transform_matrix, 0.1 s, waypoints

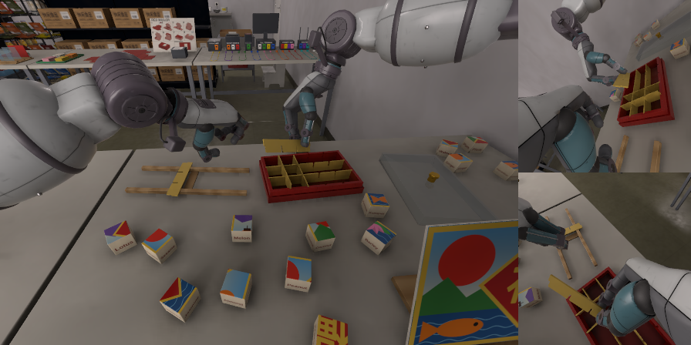R 696 -295 135, -61 18 -77, 77 36 -53, 0, tips 22 47 153, 31 64 154, 6 63 155. L 727 -98 134, 31 -13 -94, -35 90 -24, 20, tips 24 -30 134, 25 -86 136, 9 -55 92. Base. Camera 267 -28 429, 73 -25 -63, -33 -94 0
right matrix: -0.182 0.769 -0.612 0.696 0.917 0.358 0.177 -0.295 0.356 -0.529 -0.771 0.135; gripper: 0.000; thumb: 0.022 0.047 0.153; index: 0.031 0.064 0.154; middle: 0.006 0.063 0.155
left matrix: -0.885 -0.352 0.305 0.727 -0.407 0.904 -0.135 -0.098 -0.228 -0.243 -0.943 0.134; gripper: 0.020; thumb: 0.024 -0.030 0.134; index: 0.025 -0.086 0.136; middle: 0.009 -0.055 0.092
base: 0.000 0.000 0.000

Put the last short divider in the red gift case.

right matrix: -0.631 0.664 -0.401 0.710 0.706 0.706 0.057 -0.323 0.321 -0.248 -0.914 0.124; thumb: 0.026 0.080 0.139; index: 0.028 0.043 0.144; middle: 0.007 0.051 0.148
left matrix: -0.992 0.046 0.115 0.775 0.036 0.996 -0.086 -0.024 -0.118 -0.081 -0.990 0.097
